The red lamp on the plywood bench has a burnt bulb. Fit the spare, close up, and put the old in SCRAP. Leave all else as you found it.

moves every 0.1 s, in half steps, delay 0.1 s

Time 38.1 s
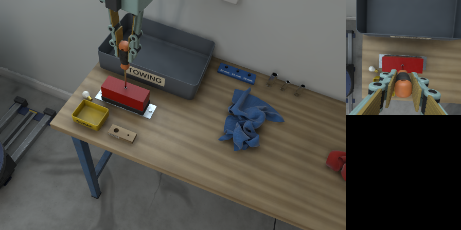C553 R487637408500600500593500463031e388489400

R501504502500414500500
R499504503500414500500
R499504503499412498500
R499504503500412500500
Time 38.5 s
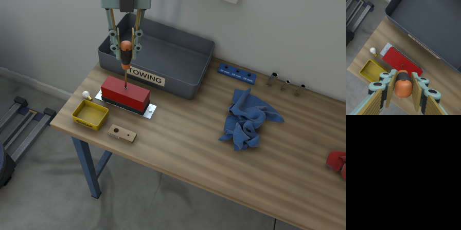C553 R487637408500600500597500524031e388489400

R499504503500412500500
R499504503500412500500
R497504504500414500500
R499504503500414500500
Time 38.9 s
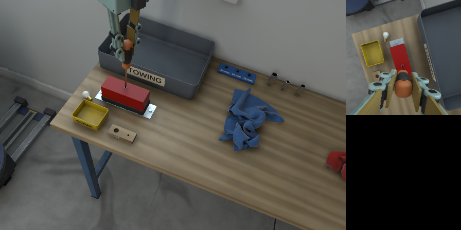C553 R487637409500600500564500577031e388489401

R496504502500416500500
R496504502502416499500
R498504501500416500500
R498504501500416500500
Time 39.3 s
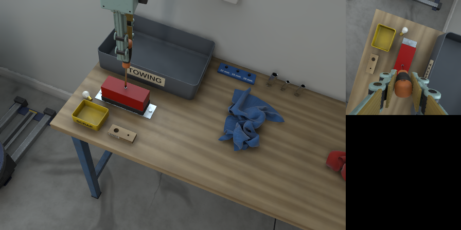C553 R486637409500600500509500600031e387488401

R498504501500416500500
R496504500500416500500
R497504499500416500500
R497504499500416500500
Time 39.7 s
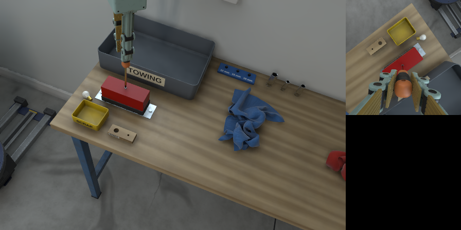C553 R486637409500600500450500587031e387488401

R500504500501416502500
R500504500501416502500
R499504498500416500500
R497504499500416500500
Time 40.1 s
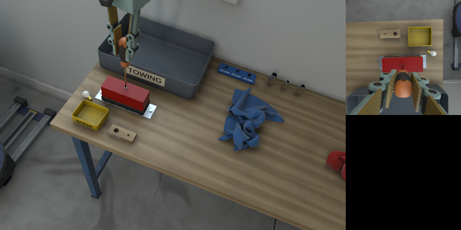C553 R485637409500600500410500544031e387488401

R499504498500416500500
R499504498501416502500
R499504498500416500500
R499504498500416500500
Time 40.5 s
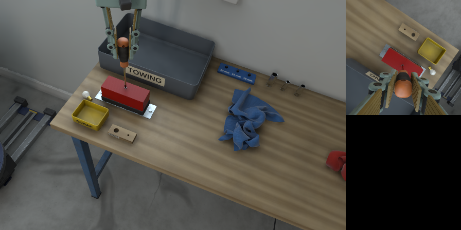C553 R485637408500600500401500484031e386488400

R502504499500416500500
R503504496501416502500
R501504497500416500500
R502504499500432500500
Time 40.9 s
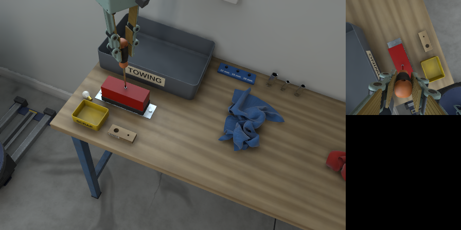C553 R485637408500600500428500431031e387488400

R500504500500462500500
hold
hold
R500496500
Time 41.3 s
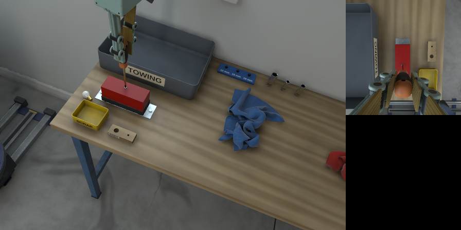C553 R485637407500600500453500412031e387488400

R501488502500506500500
R501488502500534500500
R498494501500564500500
R498500501500580500500
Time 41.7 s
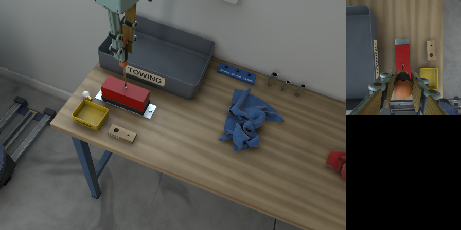C553 R485635408500600500444500417031e386487400

R497500504500582500500
R499498503500582500500
R499500503500582500500
R499500503501582502500
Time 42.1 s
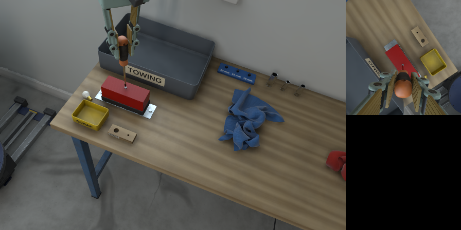C553 R485635408500600500407500463031e385487400

R500500504500580500500
R502500504500580500500
R501498502500582500500
R503498501500582500500
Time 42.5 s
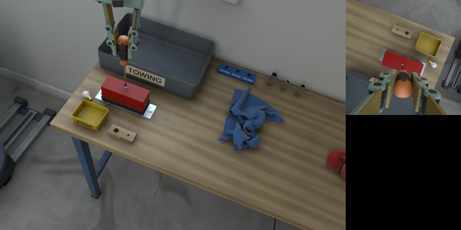C553 R485635409500600500402500521031e386487400

R501500502500582500500
R502500504500582500500
R503500501500582500500
R503500501500582500500
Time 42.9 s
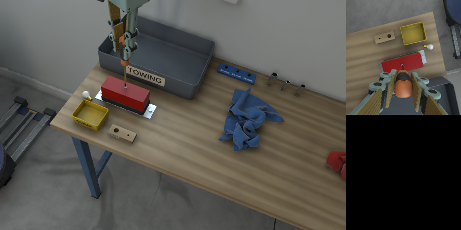C553 R485635409500600500432500573031e386487401

R503500501500582500500
R503500501500582500500
R503498501500582500500
R502500499502582499500
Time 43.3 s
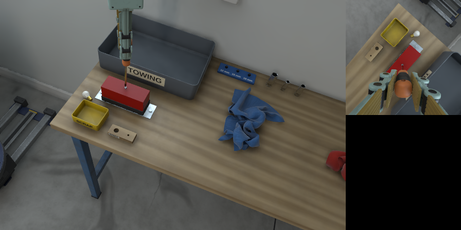C553 R486635409500600500485500599031e386488401

R502500499502582499500
R502500499500582500500
R502500499500584500500
R503500496500584500500
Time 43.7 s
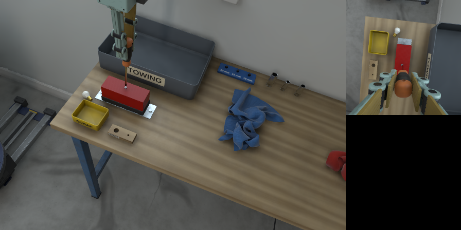C553 R486635409500600500544500590031e387488401

R503498496500586500500
R501500497500586500500
R501500497500586500500
R501500497500584500500
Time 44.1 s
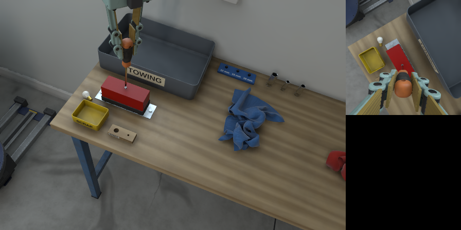C553 R487635408500600500588500547031e387488400

R501498497500584500500
R499498498500586500500
R498498496500586500500
R498502496500576500500
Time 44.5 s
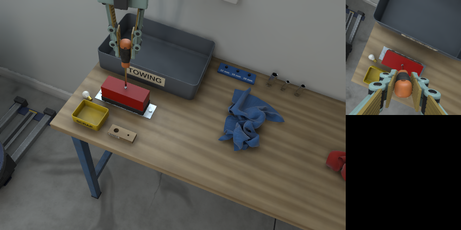C553 R487635408500600500599500486031e387488400

R499510498500544500500
R500516500500504500500
R501510502500460500500
R501504502499428498500
